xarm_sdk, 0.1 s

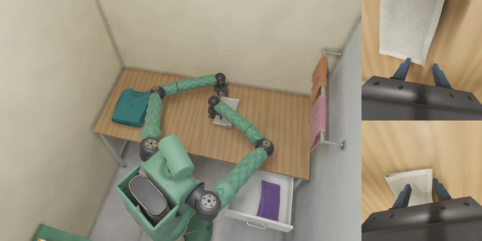R 701 242 889, 6 -10 -99, -50 86 -12, 56. L 897 358 890, 7 -10 -99, -49 86 -12, 56. Base. Camera -187 -517 2698, 31 44 -84, 72 -69 -10
right.set_servo_cartesian([700.7, 242.0, 888.7, -173.1, 0.3, -150.0])
right.set_gripper_position(435)
left.set_servo_cartesian([896.9, 357.5, 890.1, -172.9, 0.4, -150.1])
left.set_gripper_position(432)
base.move(0.0, 0.0, 0.0)

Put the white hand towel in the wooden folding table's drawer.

right.set_servo_cartesian([700.1, 245.6, 889.0, -172.7, 0.3, -150.0])
left.set_servo_cartesian([895.7, 360.9, 889.0, -172.7, 0.3, -150.1])
base.move(0.0, 0.1, 0.0)
